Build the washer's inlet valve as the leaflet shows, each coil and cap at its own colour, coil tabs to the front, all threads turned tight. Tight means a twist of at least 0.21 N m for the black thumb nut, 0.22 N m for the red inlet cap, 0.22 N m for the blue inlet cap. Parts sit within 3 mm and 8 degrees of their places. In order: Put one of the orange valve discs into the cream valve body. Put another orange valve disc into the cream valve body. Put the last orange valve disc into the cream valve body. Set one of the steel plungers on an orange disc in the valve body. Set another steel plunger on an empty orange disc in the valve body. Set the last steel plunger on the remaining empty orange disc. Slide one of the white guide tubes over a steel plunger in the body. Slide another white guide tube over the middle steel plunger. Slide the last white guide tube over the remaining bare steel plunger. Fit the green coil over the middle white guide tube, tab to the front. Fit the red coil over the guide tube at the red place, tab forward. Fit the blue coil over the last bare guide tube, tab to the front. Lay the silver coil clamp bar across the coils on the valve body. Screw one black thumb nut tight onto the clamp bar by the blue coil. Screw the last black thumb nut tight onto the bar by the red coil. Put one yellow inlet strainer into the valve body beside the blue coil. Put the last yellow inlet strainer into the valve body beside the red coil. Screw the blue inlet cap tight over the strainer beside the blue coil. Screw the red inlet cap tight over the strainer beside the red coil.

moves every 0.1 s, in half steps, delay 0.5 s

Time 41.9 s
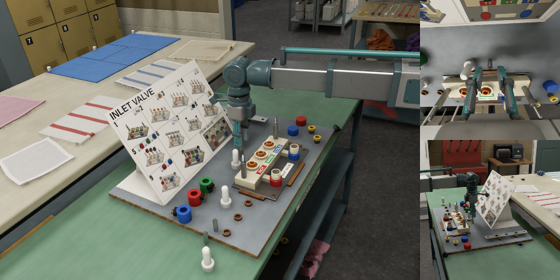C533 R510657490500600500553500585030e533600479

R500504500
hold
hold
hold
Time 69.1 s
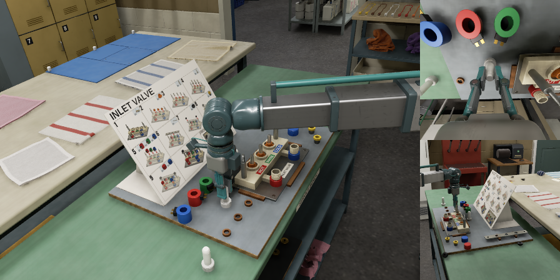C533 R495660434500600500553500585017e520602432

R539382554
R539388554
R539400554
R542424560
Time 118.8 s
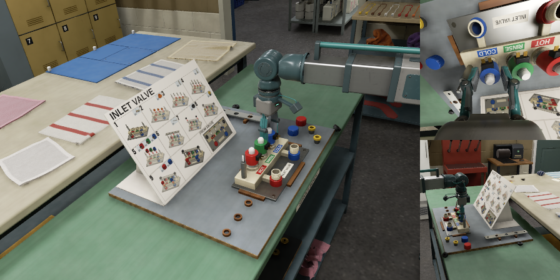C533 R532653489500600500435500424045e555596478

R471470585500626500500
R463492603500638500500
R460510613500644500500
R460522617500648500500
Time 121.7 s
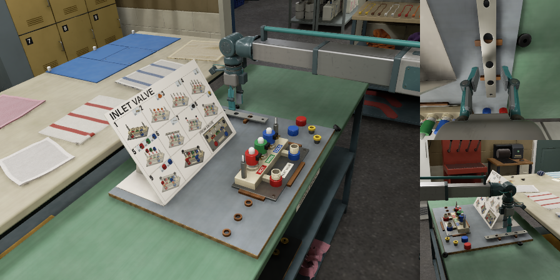C533 R509659555500600500553500585045e529602539

hold
hold
hold
hold
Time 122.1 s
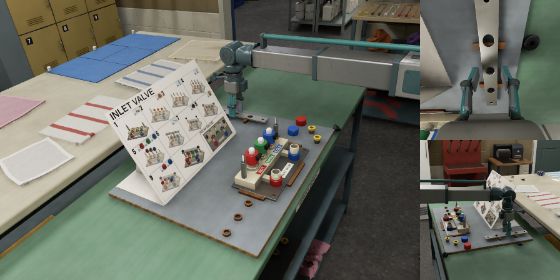C533 R509665555500600500553500585045e529607539

hold
R500476500
R501448498
R503410490
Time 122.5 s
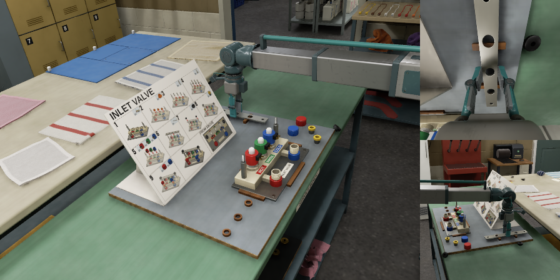C533 R509666555500600500553500585031e529608539

R504384481500498500500
R506368473500492500500
R507362467500484500500
R506362464500480500500
R506362464500476500500
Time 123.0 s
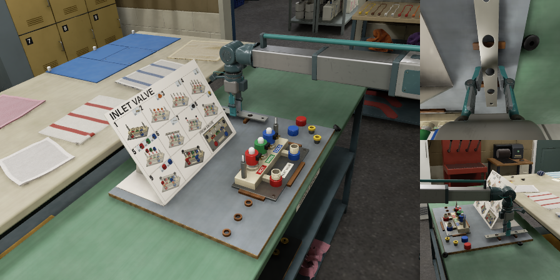C533 R509664555500600500553500585031e529605539

R506364464500476500500
R508366465500476500500
R507374467498478499500
R506384469498480499500
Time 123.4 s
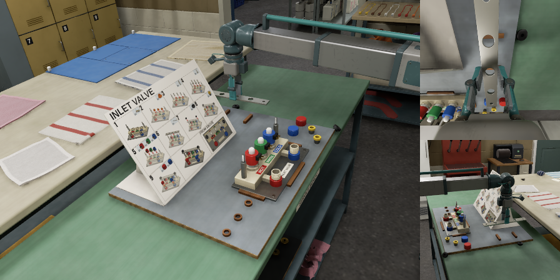C533 R510644551500600500550500586031e530588536

R507400467500478500500
R508420461500474500500
R512452441500460500500
R515484419500446500500
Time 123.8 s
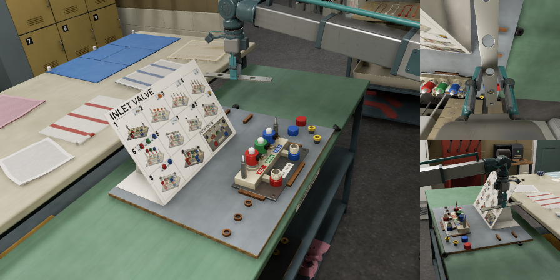C533 R511624546500600500540500592031e531568530

R519518396500432500500
R521542384500422500500
R522556377500418500500
R524564378500416500500
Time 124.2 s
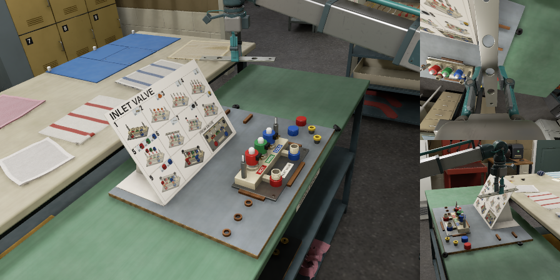C533 R512605541500600500528500596031e532553525

R525564377500416500500
R525564377500416500500
R523564376500416500500
R522564377498420499500
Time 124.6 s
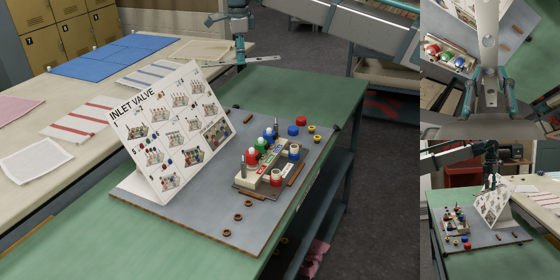C533 R515604525500600500492500600031e535553512

R522560382498434499500
R521556393498452499500
R518558409500472500500
R514560430
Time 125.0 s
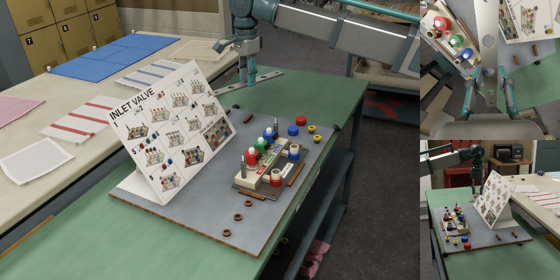C533 R519615505500600500447499585031e540563493

R508560456
R505556478
R502544492
R501534498
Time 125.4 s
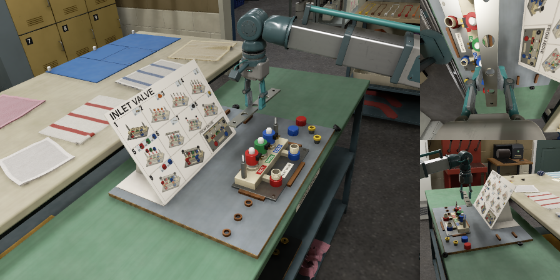C533 R522625486500600500418500558031e545572476

hold
hold
R500502500
hold
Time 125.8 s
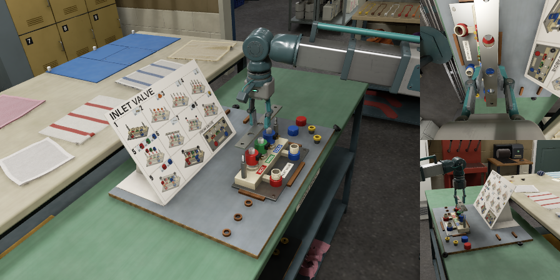C533 R524635477500600500415500553031e547581467

hold
R500502500
R500504500
R498510499
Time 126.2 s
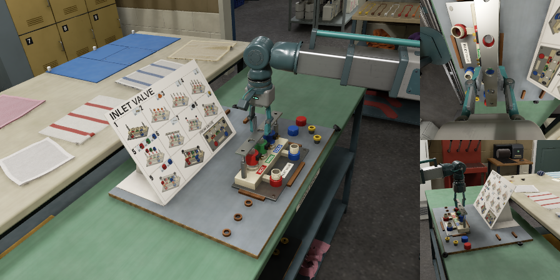C533 R524639476500600500415500553031e547584467

R498518499
R500530500
R500536500
R500536500
R500528500
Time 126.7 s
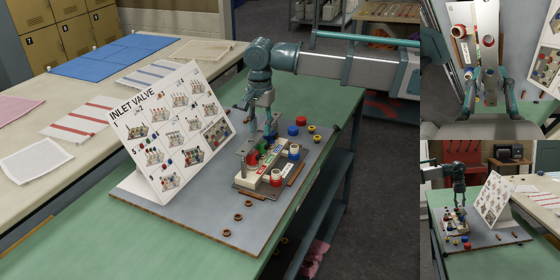C533 R524640476500600500415500553031e547585467

R501518498
hold
hold
R500500500
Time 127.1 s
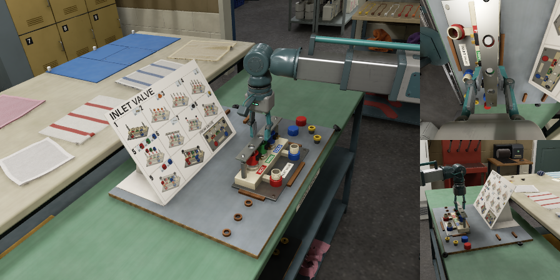C533 R524644476500600500415500553031e547588467

R500496500
R500494500
hold
R500494500
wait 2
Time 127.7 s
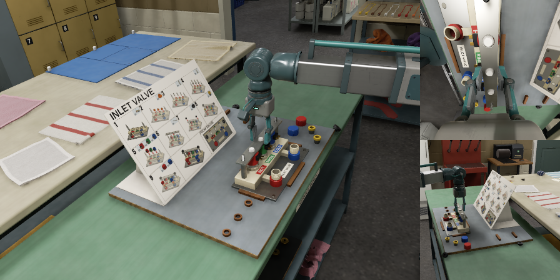C533 R524647476500600501415500553032e547591467

hold
R501500498
R501502498
R501506498
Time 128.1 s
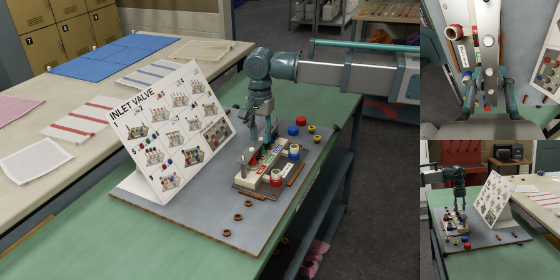C533 R524646476500600500415500553031e547590467

R500510500
R500508500
hold
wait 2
R500502500501500498510
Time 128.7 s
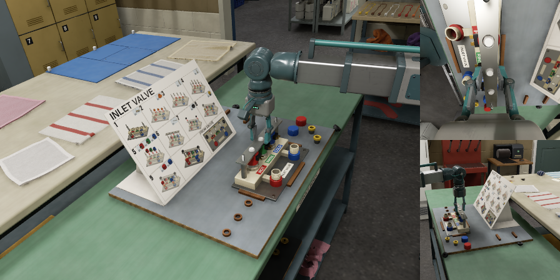C533 R524646476500600500415500553031e547590467

R500502500501500498508
hold
hold
hold
hold
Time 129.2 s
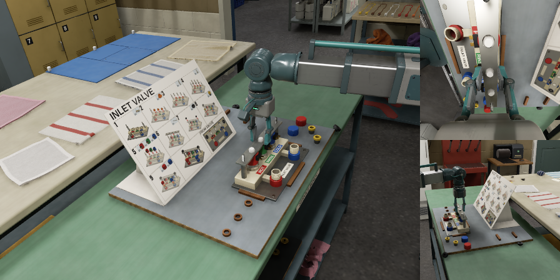C533 R524647476500600500415500553032e548591467

R499476502
R499454506500500500503
R497440521
R496444541
R490462575
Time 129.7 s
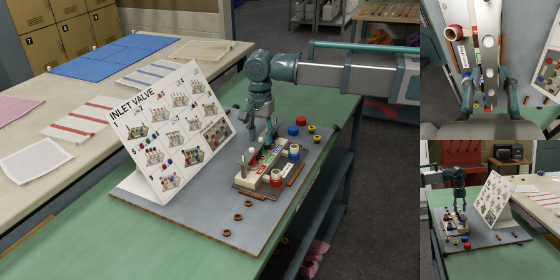C533 R524647476500600500415500553040e547591467

R486480604
R483500625
R480512635
R480522638
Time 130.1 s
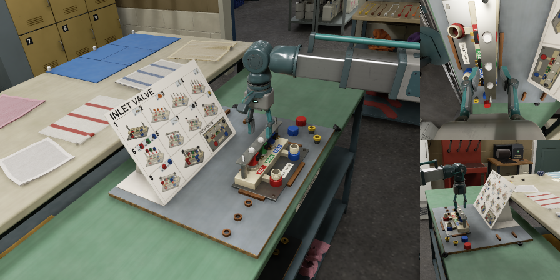C533 R524641478500600500415500553043e547587468

R480528638
R481530636
R481530636
R481530636
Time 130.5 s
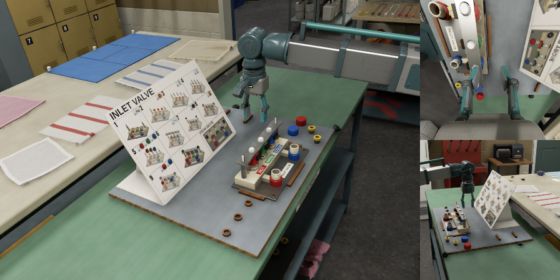C533 R522637494500600500415500553043e544583481

R480530638
R481530636
R481530636
R483530637
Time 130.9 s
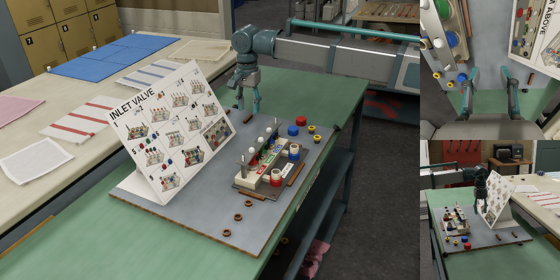C533 R518642517500600499415501553043e540586501

R481530636
R481530636
R481530633
R483530621
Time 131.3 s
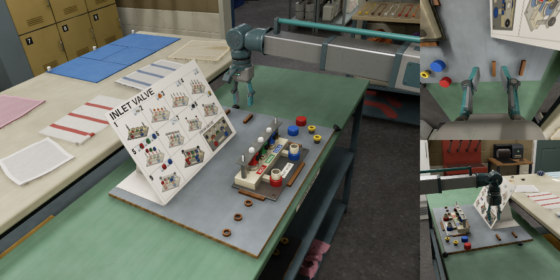C533 R515647539500600499415501553043e536590521

R486532604
R491542573
R494552547
R496552523
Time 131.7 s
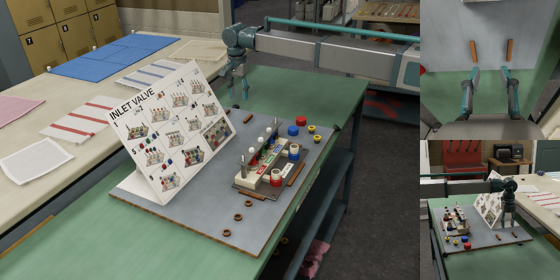C533 R512652561500600500415501553043e532594542

R497542510
R499526502
hold
hold
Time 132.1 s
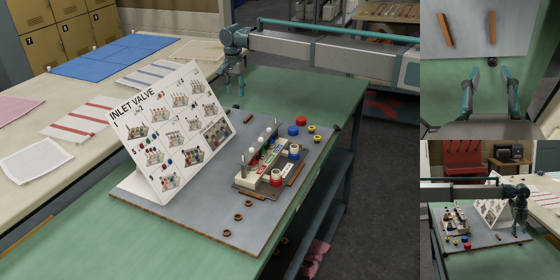C533 R510657577500600500415501553043e528599559

hold
R500520500
R503538499
R503546499
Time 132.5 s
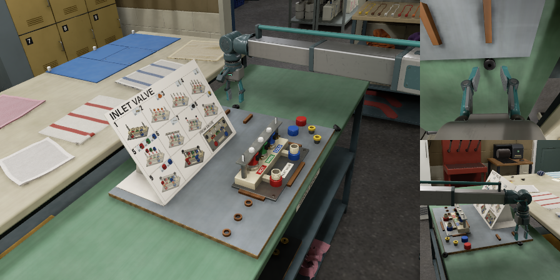C533 R510664579500600500415500553043e528606562

R502538501
R500524500
R500514500500500500474
R500508500
R500506500
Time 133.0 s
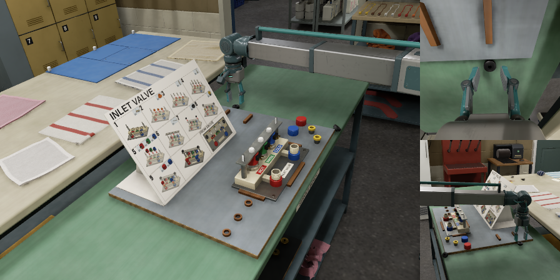C533 R510666579500600500415500553043e528608562

hold
hold
hold
hold
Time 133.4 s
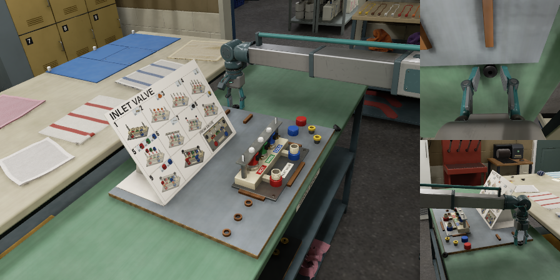C533 R510672579500600500415500553043e528613562

hold
R500478500
R502456497500498500500
R506434485500492500500
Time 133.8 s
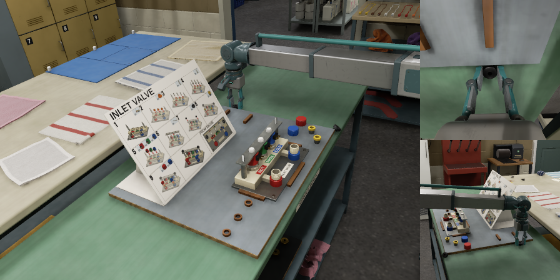C533 R510672579500600500415500553028e528613562

R511428467500484500500
R522434439500468500500
R531440412500454500500
R541446390500442500500
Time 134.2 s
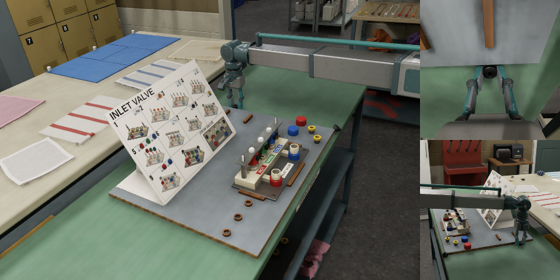C533 R510671579500600500415500553028e528613562

R545448383500438500500
R547450379500436500500
R545450378500434500500
R545450378500434500500
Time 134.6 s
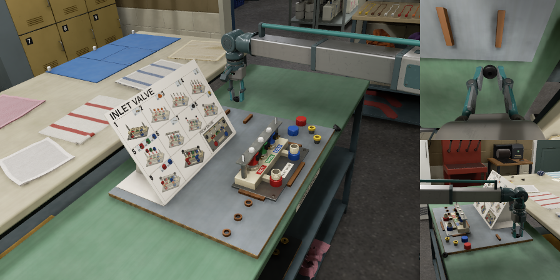C533 R512660573500600500410500543028e530603558

R545450378498434499500
R545450378498436499500
R545452378498436499500
R544450380498436499500
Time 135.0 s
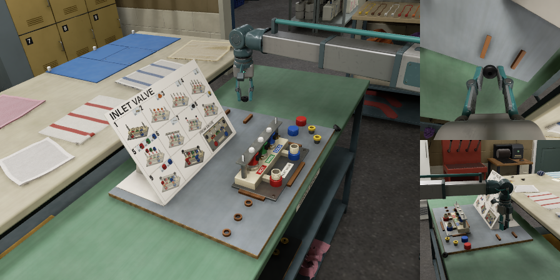C533 R519651554500600501401500510028e537595540

R545452383500436500500
R541454390500440500500
R539458398500446500500
R532466410498458499500
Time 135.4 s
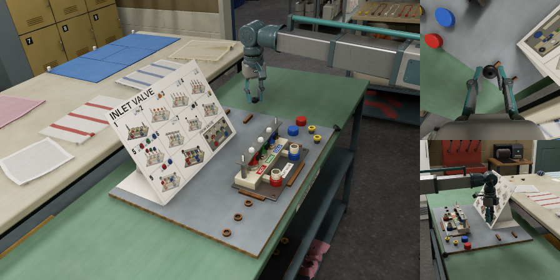C533 R527643534500600500404500473028e545588521

R528472424498468499500
R522488439498478499500
R517506452500486500500
R510526469500492500500
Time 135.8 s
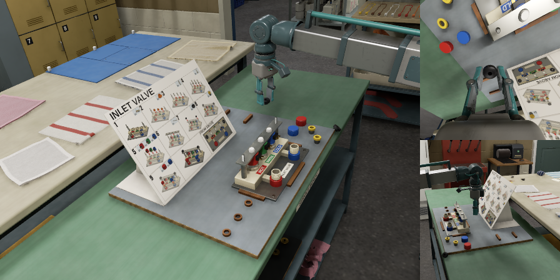C533 R534635515500600501419500441028e553582503

R505538482
R501540494
R501532498
R500520500
